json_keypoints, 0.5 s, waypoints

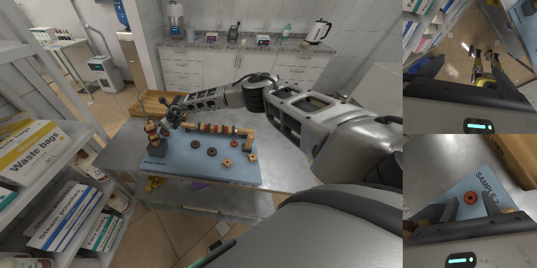R 627 -89 71, 44 29 -85, 55 -84 0, 54. L 299 271 421, 0 0 -100, 0 -100 0, 110. Head -26 47. Camera 112 -35 545, 62 -30 -73, -44 -90 0
{"right": {"points": [573.6, -123.6, 173.4, 606.4, -57.9, 71.4, 647.0, -119.8, 71.5]}, "left": {"points": [299.0, 271.1, 541.4, 299.0, 206.2, 421.3, 299.0, 336.2, 421.4]}, "head": [-0.456, 0.812]}

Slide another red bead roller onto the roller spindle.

{"right": {"points": [578.8, -117.5, 143.8, 611.7, -52.0, 41.9, 652.3, -113.9, 42.1]}, "left": {"points": [298.9, 271.3, 541.3, 298.9, 206.3, 421.3, 298.9, 336.3, 421.3]}}
